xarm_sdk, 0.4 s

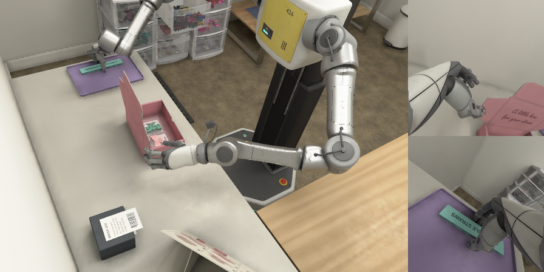R 687 -494 21, 0 0 -100, 3 -100 0, 49, tips 13 18 134, 25 84 135, 7 83 135, -11 84 131. L 728 199 207, 22 -85 -48, -97 -21 -8, 58, tips 13 -14 134, 25 -87 136, 7 -88 135, -11 -88 132. Base. Camera 1047 842 1095, -41 -52 -75, -86 50 11
right.set_servo_cartesian([686.9, -494.3, 20.5, -180.0, -0.1, 1.6])
right.set_gripper_position(405)
right.move_thumb(13.2, 18.1, 134.3)
right.move_index(25.2, 84.0, 135.4)
right.move_middle(6.5, 83.3, 135.4)
right.move_ring(-11.3, 84.3, 131.3)
left.set_servo_cartesian([727.8, 198.6, 207.2, -170.6, -60.8, -86.0])
left.set_gripper_position(473)
left.move_thumb(12.5, -13.6, 134.0)
left.move_index(24.9, -87.1, 135.5)
left.move_middle(6.7, -87.8, 135.1)
left.move_ring(-11.3, -87.9, 131.6)
base.move(0.0, 0.0, 0.0)

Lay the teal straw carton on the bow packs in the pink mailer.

right.set_servo_cartesian([687.1, -494.1, 20.7, -180.0, -0.1, 1.6])
right.set_gripper_position(219)
right.move_thumb(15.2, 29.3, 134.3)
right.move_index(25.2, 73.7, 135.4)
right.move_middle(6.5, 73.1, 135.4)
right.move_ring(-11.3, 74.1, 131.3)
left.set_servo_cartesian([727.9, 198.7, 207.3, -170.7, -60.8, -86.0])
left.set_gripper_position(472)
left.move_thumb(12.9, -14.3, 134.0)
left.move_index(25.1, -86.5, 135.5)
left.move_middle(6.6, -87.2, 135.2)
left.move_ring(-11.2, -87.7, 131.7)
base.move(-0.1, 0.1, 0.0)
